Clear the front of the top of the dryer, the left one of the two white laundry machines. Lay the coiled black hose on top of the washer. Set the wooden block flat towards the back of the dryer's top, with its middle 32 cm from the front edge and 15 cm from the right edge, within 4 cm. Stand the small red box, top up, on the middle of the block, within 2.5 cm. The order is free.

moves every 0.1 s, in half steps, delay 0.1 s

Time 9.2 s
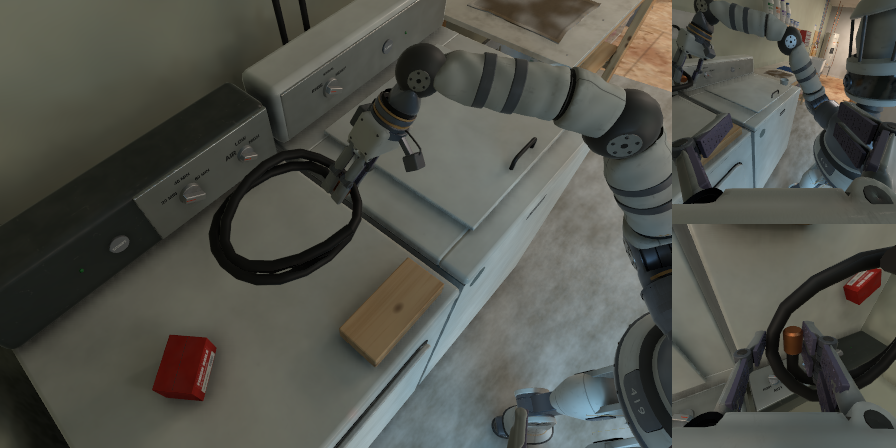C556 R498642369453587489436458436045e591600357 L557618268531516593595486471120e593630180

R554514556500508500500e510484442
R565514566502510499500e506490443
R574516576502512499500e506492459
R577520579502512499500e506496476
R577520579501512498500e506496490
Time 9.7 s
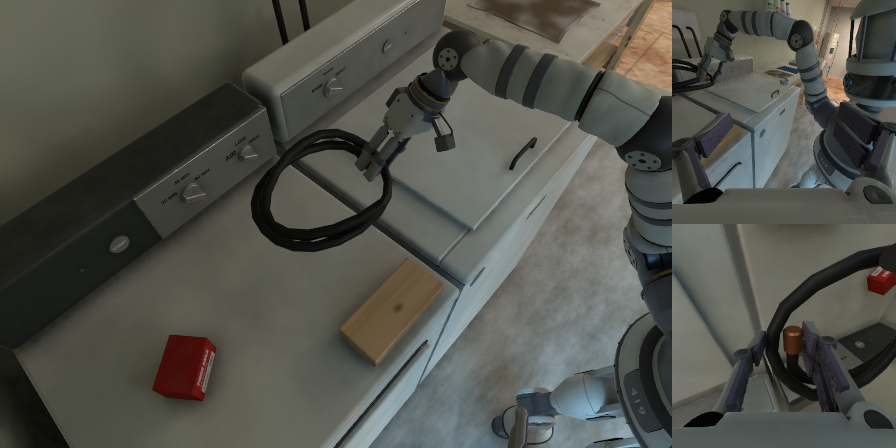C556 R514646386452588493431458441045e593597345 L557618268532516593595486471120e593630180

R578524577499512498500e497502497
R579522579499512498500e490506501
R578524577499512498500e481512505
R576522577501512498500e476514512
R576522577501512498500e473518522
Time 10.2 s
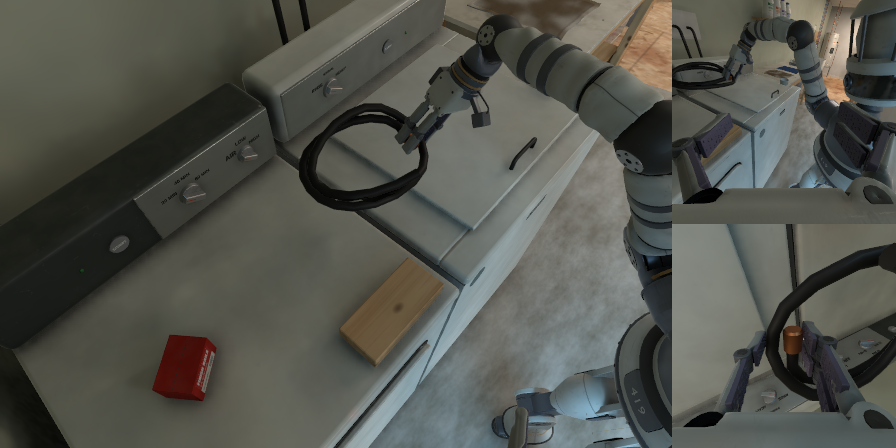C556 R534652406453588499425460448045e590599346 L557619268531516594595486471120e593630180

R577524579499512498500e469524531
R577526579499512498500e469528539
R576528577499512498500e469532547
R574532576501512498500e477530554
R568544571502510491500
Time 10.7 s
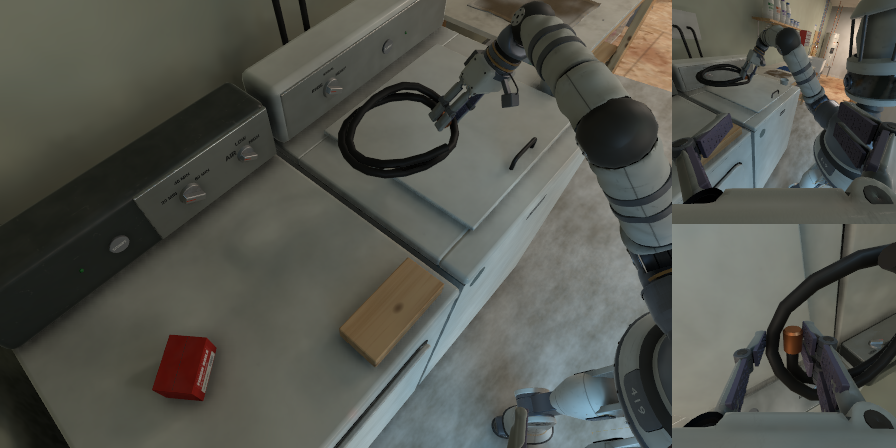C556 R554659426455589504419462455045e583606358 L557619268531516594595486471120e593630179

R564560562501510481500
R552568548500508475500
R536570536500508475500
R525566523500506477500e468542521
R516556514499504482500
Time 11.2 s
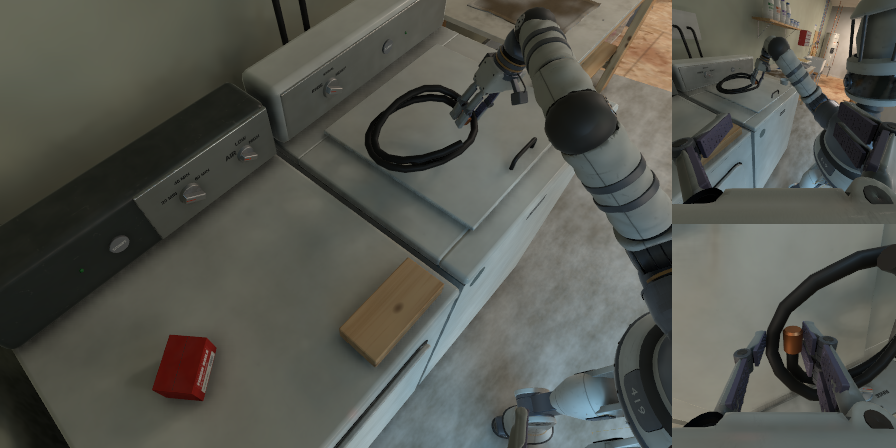C556 R567674440473596508410478462045e578615368 L557619268531516594595486471120e593630179

R510544508498502486500
R505536503497502490500e491516506
R502526501498500494500e496508501
Re498502499
R500500500502500499500
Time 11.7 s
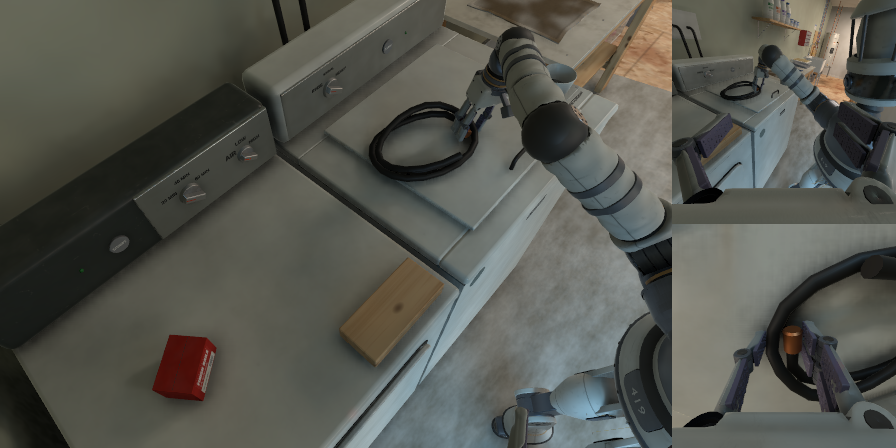C556 R569685441484598507408488463045e575619370 L557619268531516594595486471120e593631180

hold
hold
R500500500500500500540
hold
hold
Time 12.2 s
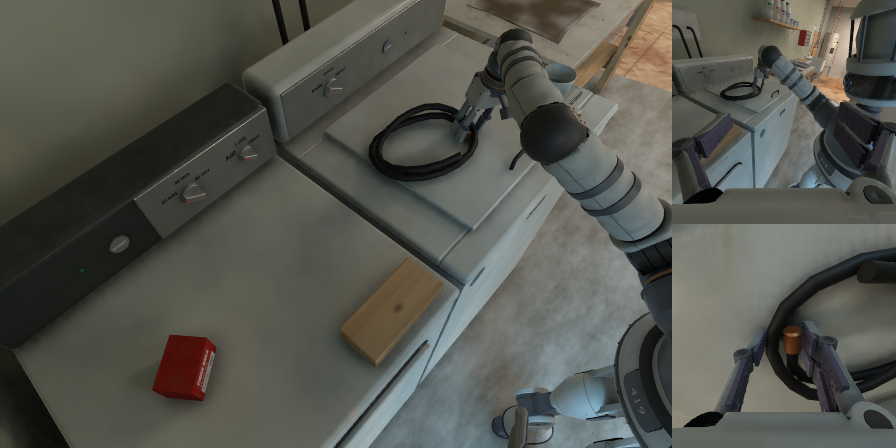C556 R569685441485599508408489463045e575619370 L557619268531516594595486471120e593631180

hold
hold
hold
hold
hold
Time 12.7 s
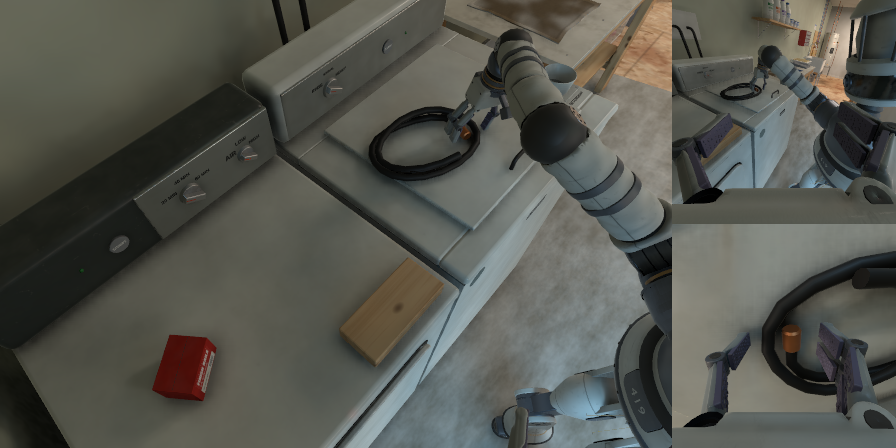C556 R569685441485598508408489463085e575619370 L557619268531516594595486471120e593631180

hold
R505468497499502498500
R510438489497506497500
R503420466493512498500
R497428449491514496500
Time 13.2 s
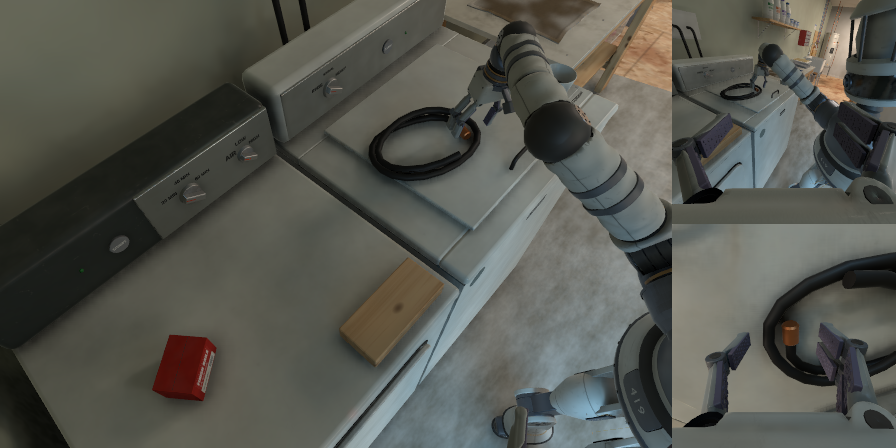C556 R570676440486599508407489466085e577615367 L557618268532516593595486471120e593630180

R494454460493510496500e490498471
R496482485e479522489
R493500489496504499535e476528494
R478502454491514496500e479514468
R461498413484524496500e478508440
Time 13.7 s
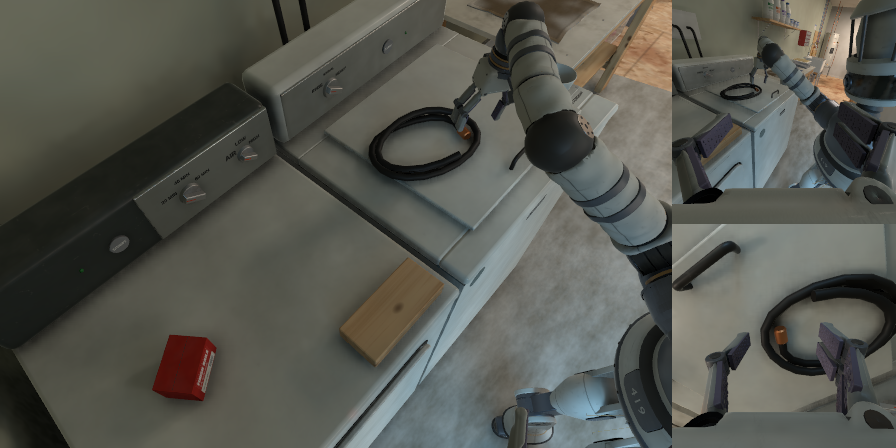C556 R569669432488599504404490474085e573618361 L557619268531516593595486471120e593631179

R451498393482530494500e475512430
R447502392480532493500e478516431
R447502394478530495500e493502434
R449502391479530497500e506488436
R449500391479530497500e517480438
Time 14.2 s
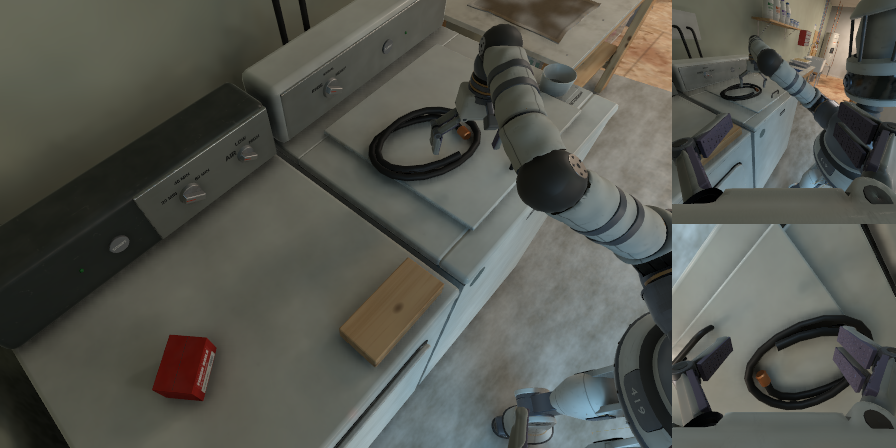C556 R556669406492599491400492501120e569619342 L557618268532516593595486471120e593630180

R448500390477532498500e522478443
R446500390477532500500e529472447
R447498394478530504500e530474451
R447496392478530504500e532478448
R447502392478530504500e531482455
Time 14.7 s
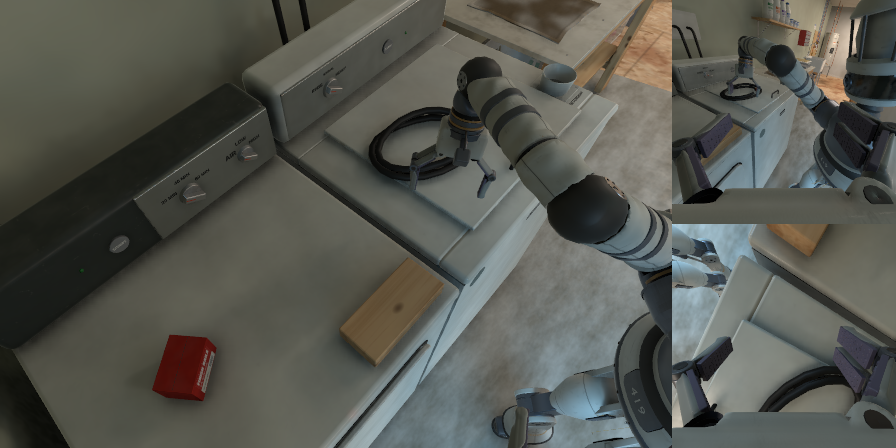C556 R543669378488596477405495529120e576614328 L557618268532516593595486471120e593630180

R444498391479532506500e533484452
R447498392479532508500e539480459
R447498394480530509500e555462473
R445502394480530509500e561454488
R447510400482528511500e554460494
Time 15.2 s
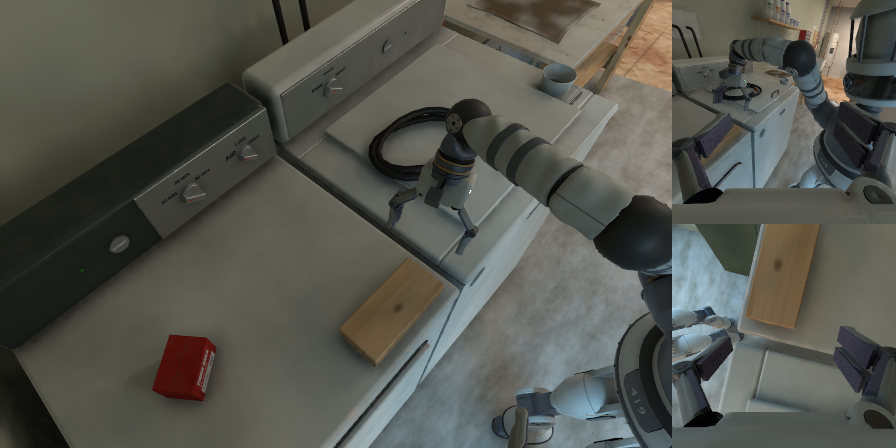C556 R529669350475591465416498555120e587607319 L557619268532516593595486471120e593630180

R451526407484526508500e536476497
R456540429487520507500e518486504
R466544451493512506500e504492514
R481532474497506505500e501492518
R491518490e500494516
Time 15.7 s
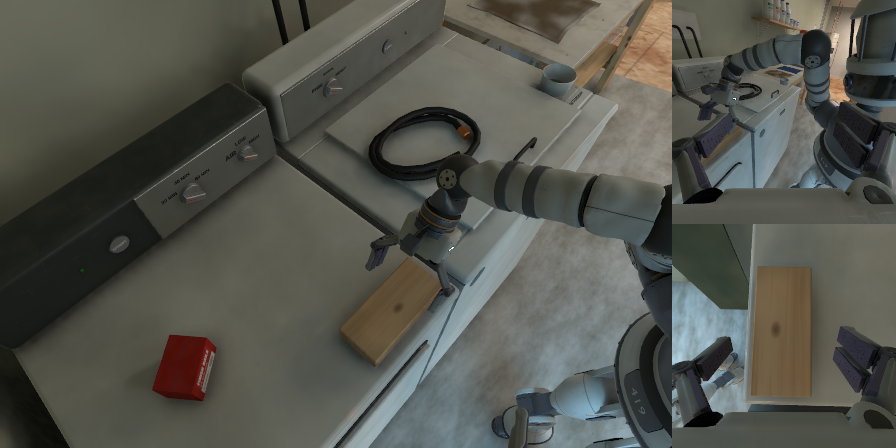C556 R518677332465585462427500568120e591604320 L557619268531516593595486471120e593630180

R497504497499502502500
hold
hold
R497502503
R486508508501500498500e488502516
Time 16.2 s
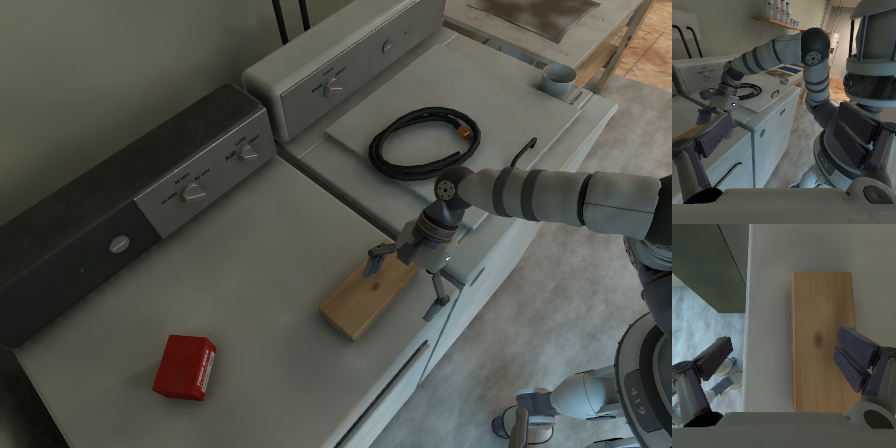C556 R517679331463585462428500569120e591603321 L557619268531516594595486471120e593630180

R473516513503500497500e478506526
R467526509503500497500e471512522
R469532502503502497460e470518512
R478530495501502498460e477514508
R485534490499500498460e482512511
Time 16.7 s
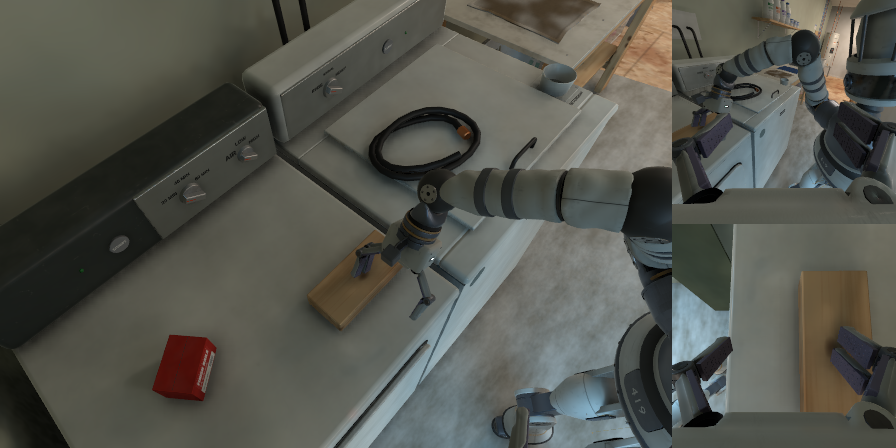C556 R511682333464586465428499570119e585605325 L557618268531516594595486471120e593630180

R494532491
R501522496495500497463
hold
R507522494
hold
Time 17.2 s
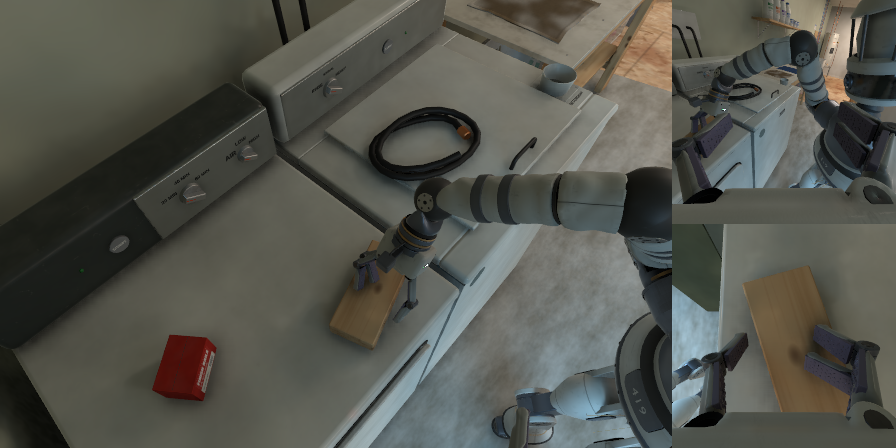C556 R509685332462586466428496570084e585605326 L557619268531516594595486471120e593631180

hold
hold
hold
hold
R501494498497502495525
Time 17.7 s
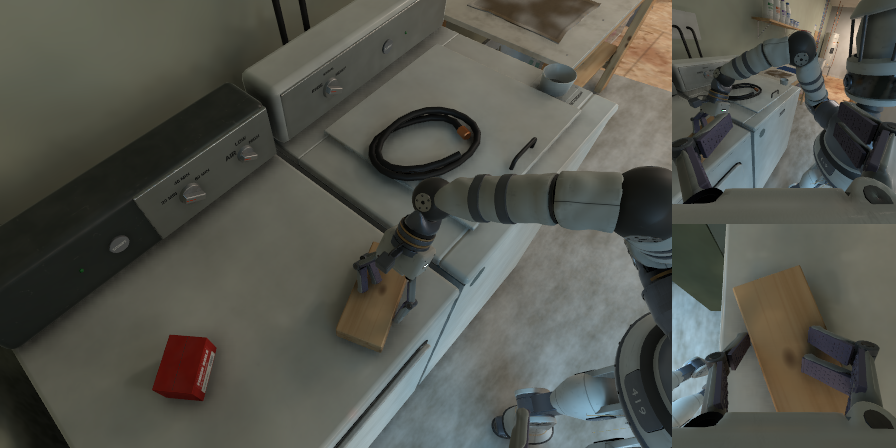C556 R509685332463586465428497569085e585606326 L557619268531516594595486471120e593631180

R500472500497500495500
R498464507497494497500
R500470516498484499500
R502488522496474499500
R503502526494464500500
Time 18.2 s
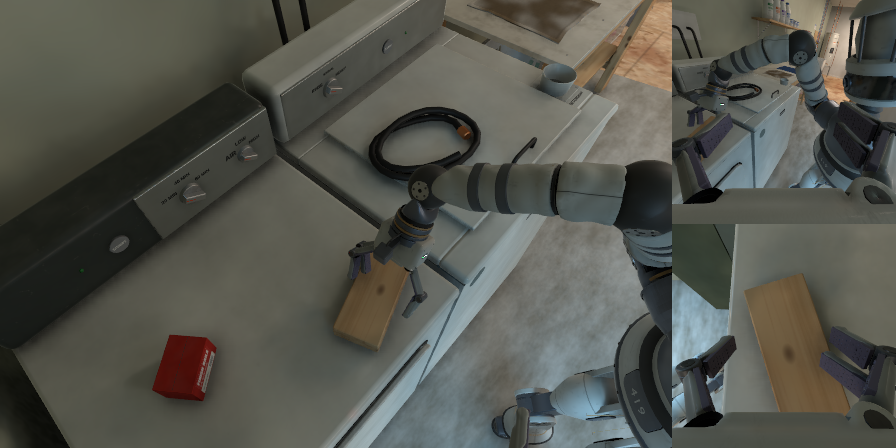C556 R509679334468586461423500564117e584605331 L557618268531516594595486471120e593630180

R501508527494460500500
R503508526496462499500
R502506516498476499500
R500504508498490501500
R500502500500498500500
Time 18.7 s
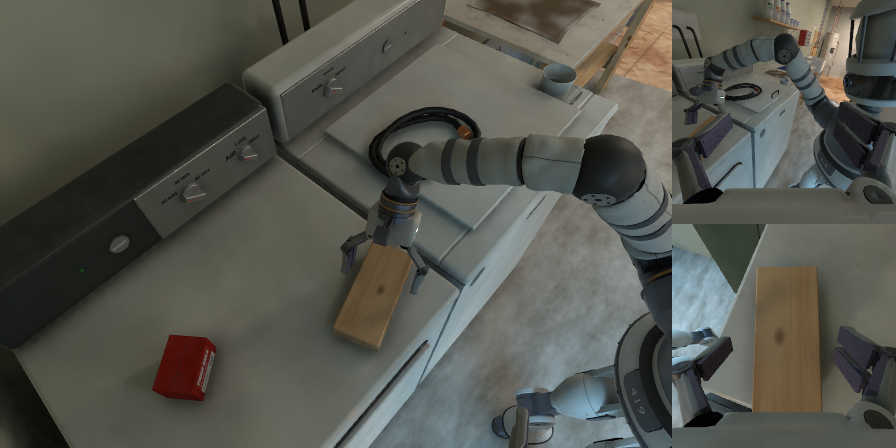C556 R510680340481585450408503539120e579608343 L557618268531516594595486471120e593630180

R500502500
hold
hold
hold
R494518491501500502500
R489532482501502504460
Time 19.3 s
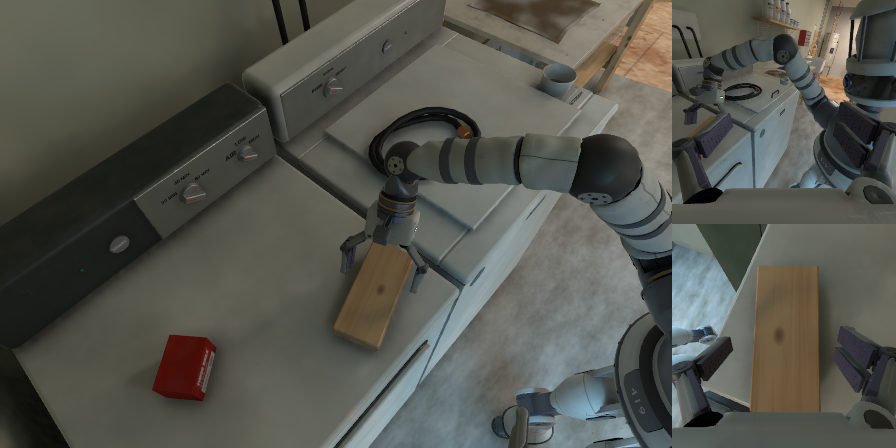C556 R510680340481585450408503539120e578609342 L557618268531516594595486471120e593630180

R486538479501502504460
R489528482501502504460
R495518489501502502500
R499506496500502500462
hold
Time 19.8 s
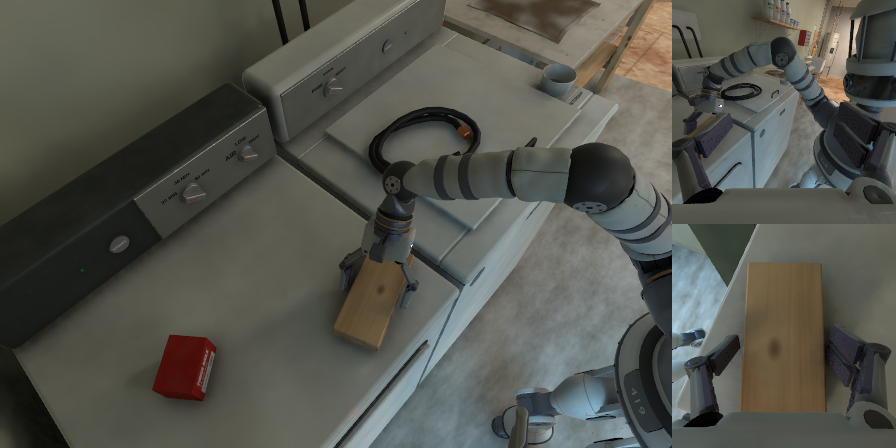C556 R507687336478585451409500541089e577610341 L557618268531516594595486471120e593630180

R498500501
hold
hold
R500500500
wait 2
R495480503500502500500
R488462509500504500500e505496495
R479456516500512500500
R473464522500520500500
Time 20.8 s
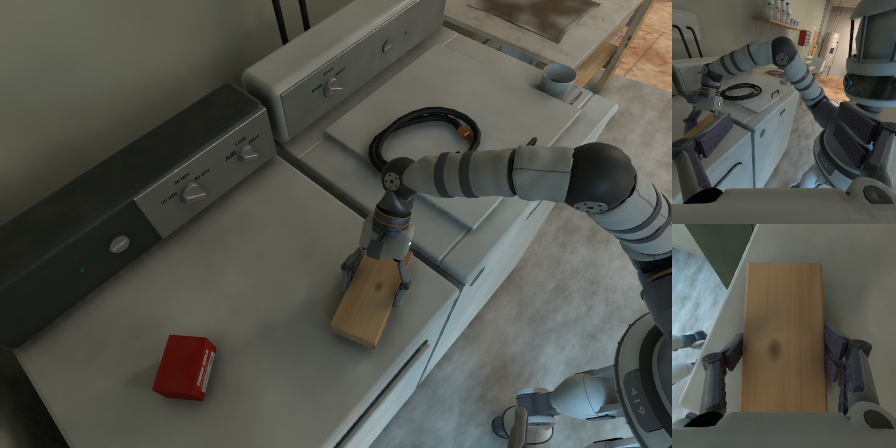C556 R505682337477585452410500543089e577610340 L557618268531516594595486471120e593630180

R465478526500528500500
R462488529500534500500
R462496529501538502500
R462496529501538502500
R463498531500538500500
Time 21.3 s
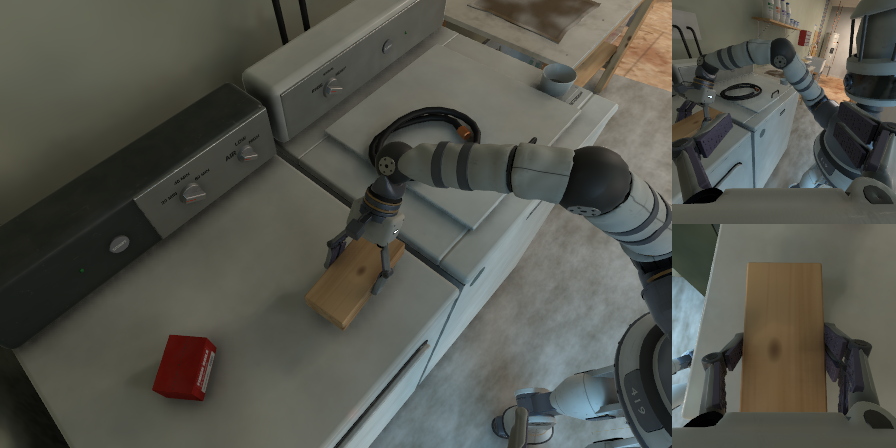C556 R496678344465585460425500566089e575612339 L557619268531516594595486471120e593630180

R463500531500538500500
R462500529501538502500
R462498529501538502500
R462496529500536500500
R463500531500538500500
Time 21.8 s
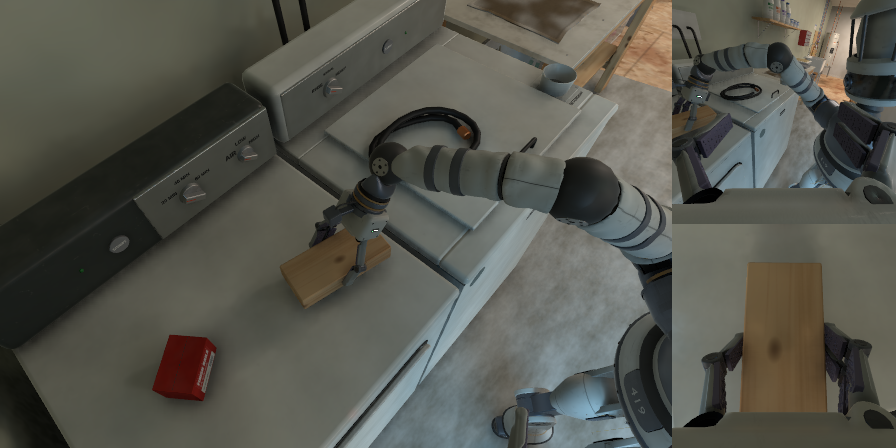C556 R486678352454585474452501587089e572616338 L557618268531516594595486471120e593630180

R463500531501538502500
R462498529501538502500
R463498531502536499500
R463498531502536499500
R463500531501538502500
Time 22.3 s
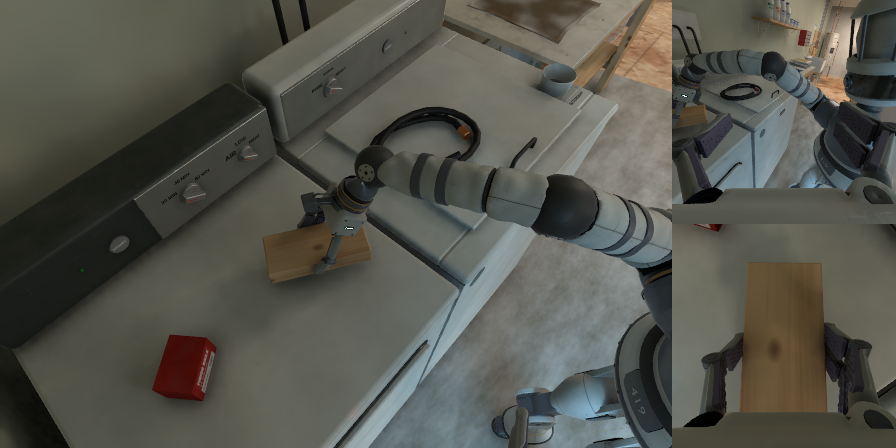C556 R477678359449585490483501598089e567623337 L557619268531516594595486471120e593630180

R463500531501538502500
R464506528501534502500
R468516527501530502500
R474528519501518502500
R483532515500508500500
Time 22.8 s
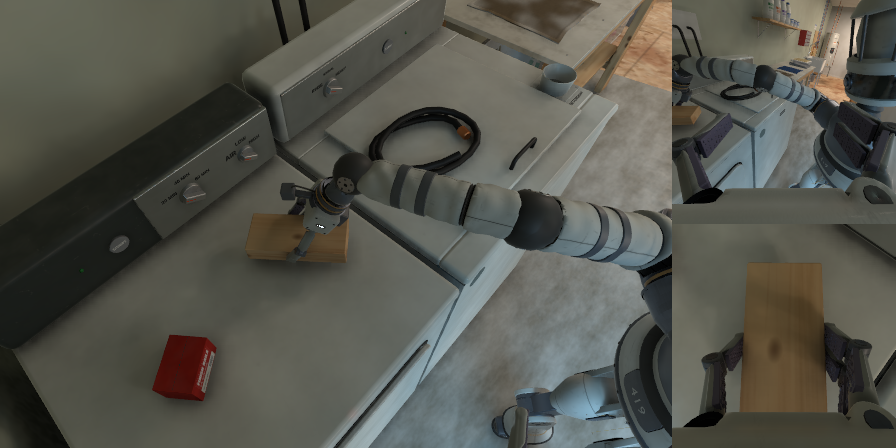C556 R468681367448585507513500599089e561635340 L557619268531516594595486471120e593630180

R490530509
R495524503
R498514501
hold
hold
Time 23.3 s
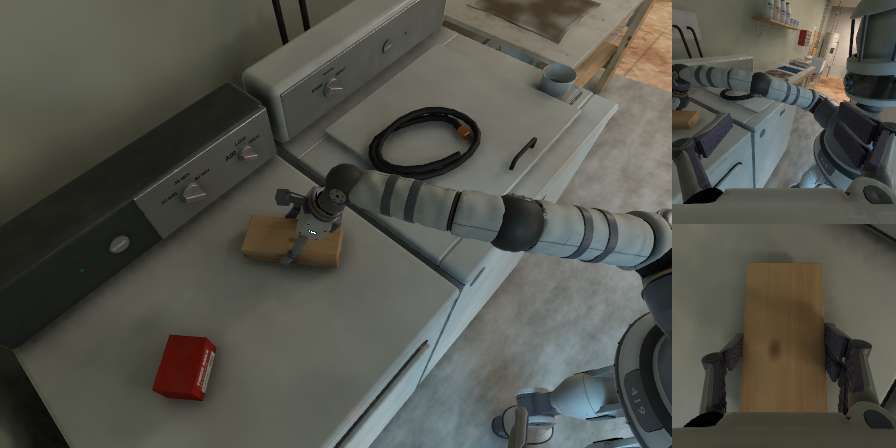C556 R465687368447585508515500599089e560638342 L557618268531516594595486471120e593630180

R502502499500500500531
R500500500
hold
hold
hold
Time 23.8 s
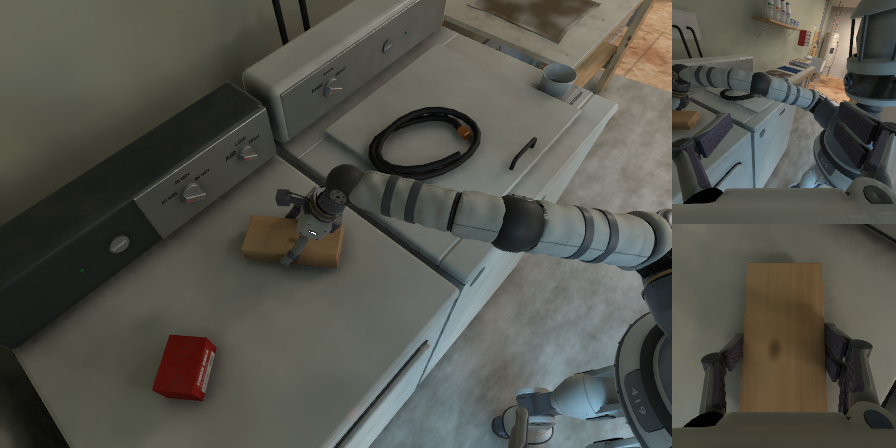C556 R465687368447585508515500599103e560638342 L557619268531516594595486471120e593630180

hold
hold
hold
R516474498501500502500
R530446494501500504500
R533422477501498510500e535432443
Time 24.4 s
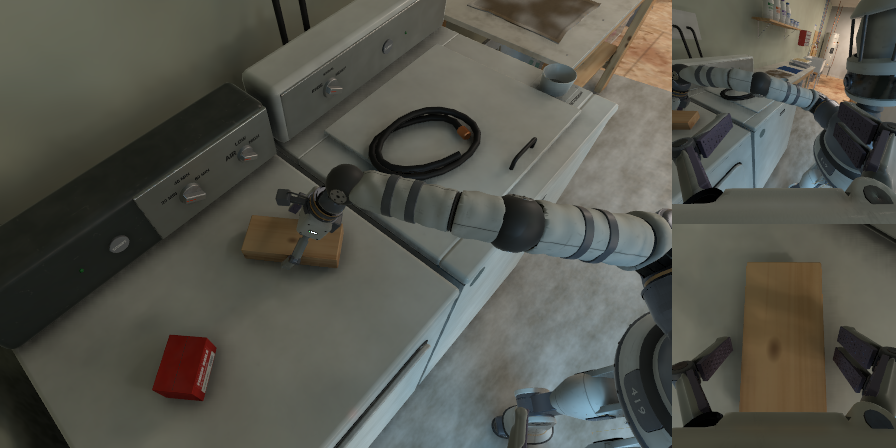C556 R467684368447584508515500599120e562632338 L557619268532516593595486471120e593630180

R524424458502498514500
R496438437504496522500
R470456419504494530500
R458472410505494536500
R455476408504494538500e523484463
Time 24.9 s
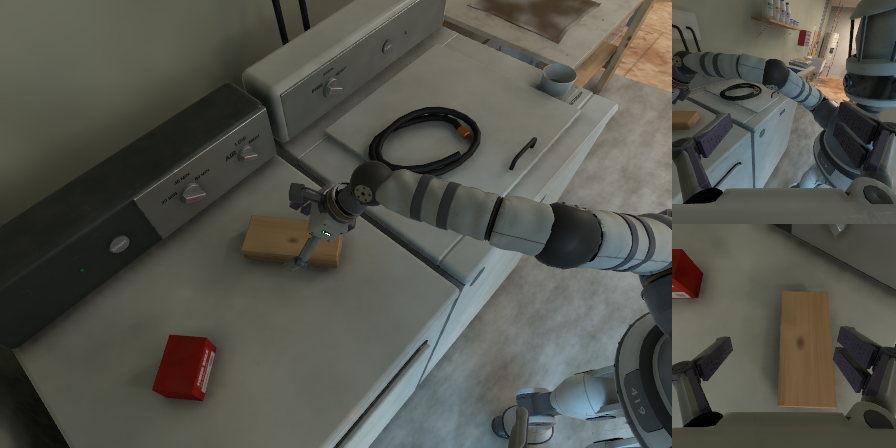C556 R467669354431572507511501599120e570624323 L557619268532516593595486471120e593631180

R453476407504492538500e520482482
R453474409504492538500e511488493
R453476407501492537500e499502496
R452472403500492539500
R452478403500492539500
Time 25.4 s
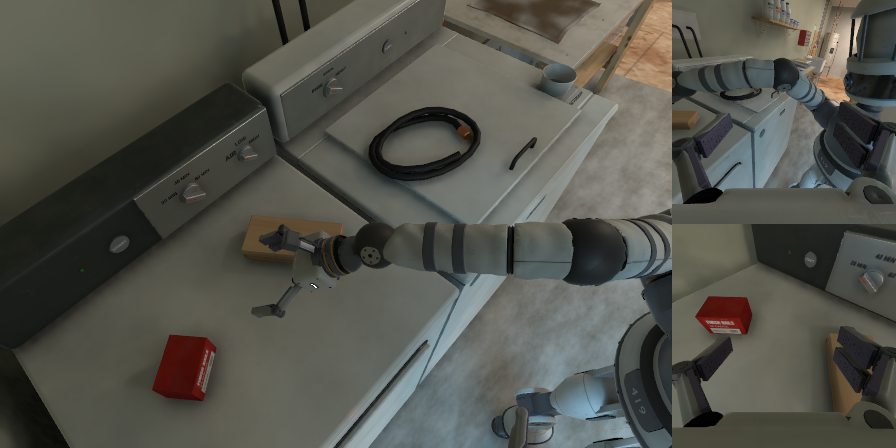C556 R455662330411546504505500600120e572623320 L557619268531516594595486471120e593630180

R453474409500492539500
R454472413499492537500
R456470420499494535500e465558517
R461476430499494529500e466570503
R469482444498494525500e471568501
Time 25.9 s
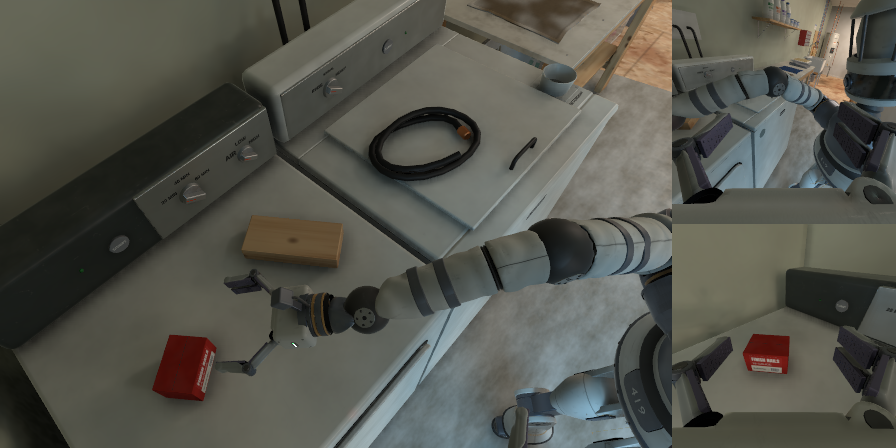C556 R445657308401516499499500600120e564634324 L557619268531516594595486471120e593630180

R482488470498496517500
R491496490
hold
hold
R498498501
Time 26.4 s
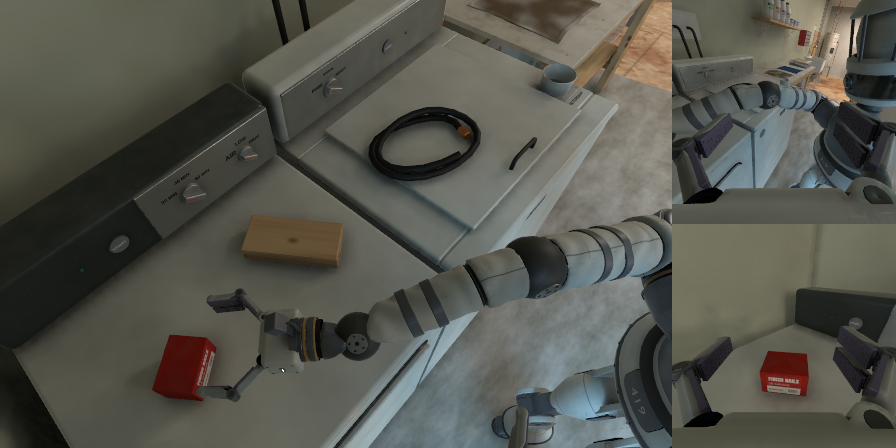C556 R441655302400507498498500600120e562639324 L557619268531516594595486471120e593630180

hold
hold
R498512501 L498506501
R496536501499500498500e486514518 L492524500499500498500e498506501
R494558502501500496500e477524531 L489542499501500496500e498518499
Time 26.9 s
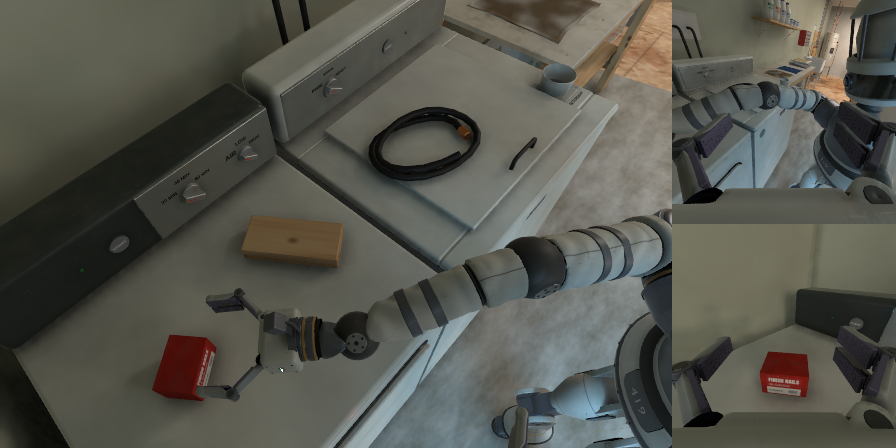C556 R441656302400507497497500600120e561641325 L557619268531516593595486471120e593630180

R494570500e474532536 L492556500e499528496
R498546499e480528534 L500548500500500500500e503530495
R503538497e483528531 L504542501e501532498
R502526499e487526528 L504536501e501534498
R500528500e488530526 L504534499e502536499
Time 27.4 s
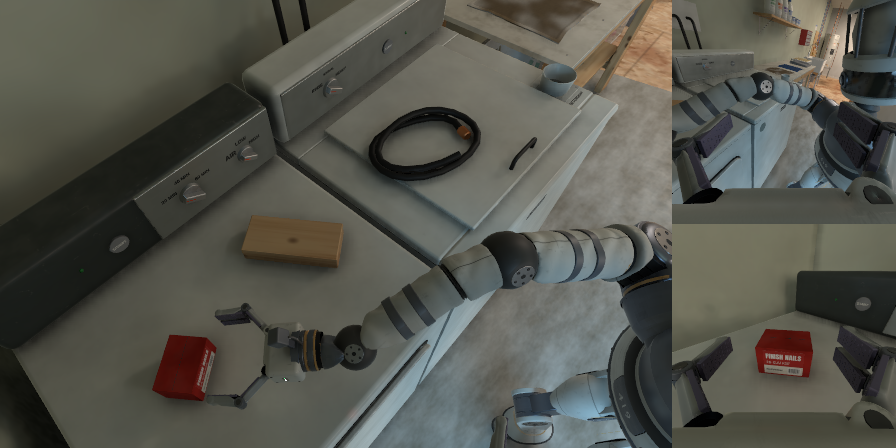C556 R441671302400509498498500600120e556649333 L555632268531516594594484471120e593639179

R500528500e488534526 L504534499e499542496
R502530499e490538525 L504536501501500502500e497548495
R502524501499500504500e491540527 L506534500e494554493
R502520499e491542527 L506528498501500502500e493554496
R502502499e492530525 L506510498e493534498
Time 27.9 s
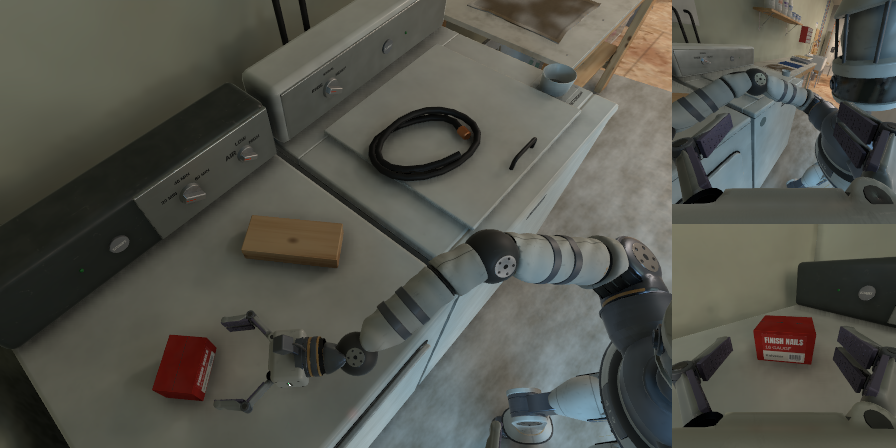C556 R441679302400508498498500600120e553659339 L556642268531516594595485471120e592651177

Re496514516 L502500499501502502500
R500496500
L498504501500500500500
hold
hold
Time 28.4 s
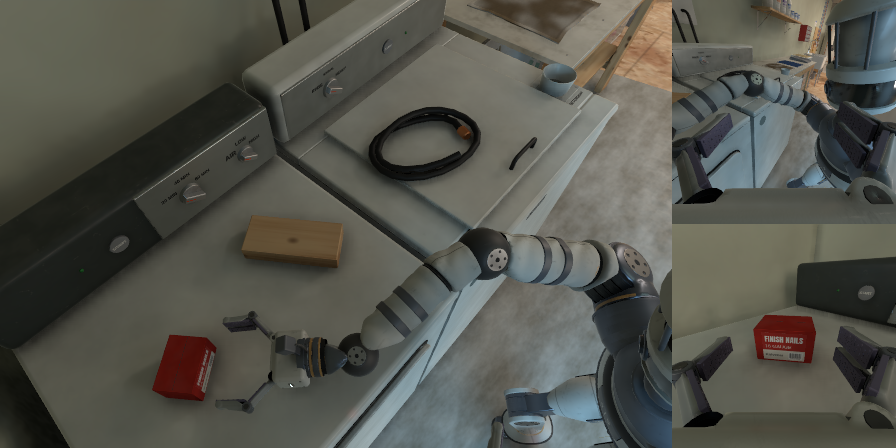C556 R441678302400507498498500600120e553660341 L557642268531516594595486471120e592653177

R484508500
R467512500501500502500
R456516499
R456516499
R463514499
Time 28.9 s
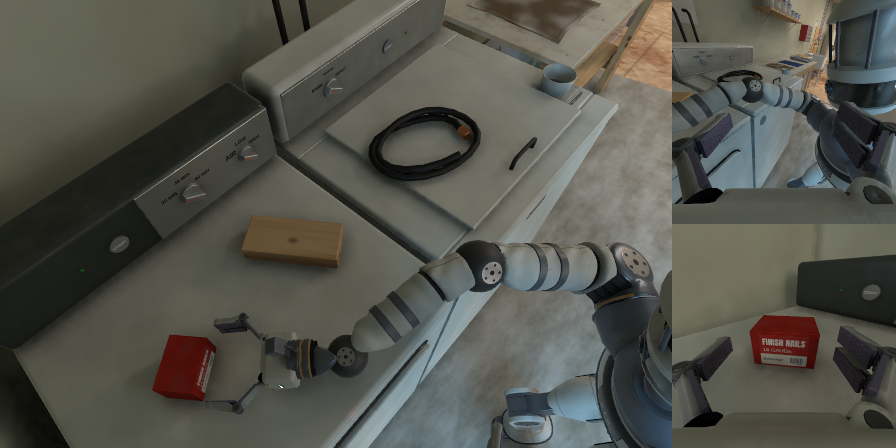C556 R435680302400507498498500600120e551669334 L557642268531516594595486471120e592653177

R471510499
hold
R496502499
hold
R498502501500498500470
